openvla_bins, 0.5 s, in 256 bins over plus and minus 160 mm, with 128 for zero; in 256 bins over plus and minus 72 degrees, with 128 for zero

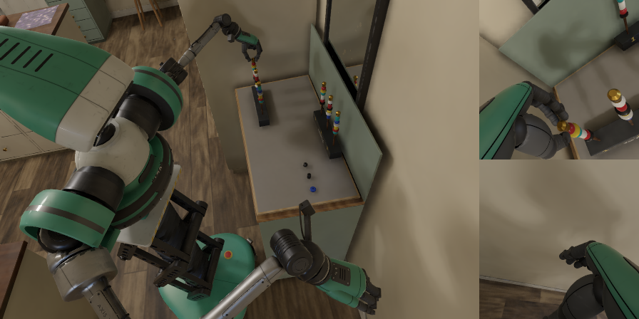R 218 272 652, 14 60 78, 96 9 -25, 96, tips 15 -12 123, 21 106 124, 4 106 125, -13 107 122, -28 104 102. L 59 -467 1401, 14 61 78, -98 21 1, 15, tips 14 -33 124, 24 -62 126, 6 -63 125, -10 -43 56, -22 -42 51. Base. Camera 1865, -14 -60 -78

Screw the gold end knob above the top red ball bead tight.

128 128 128 128 128 128 255 128 128 128 128 128 128 128 128 128 128 128 128 128 128 128 129 129 128 114 67 50 52 128 129 128 128 128 128 128 128 128 128 129 130 128 129 130 128 128 128
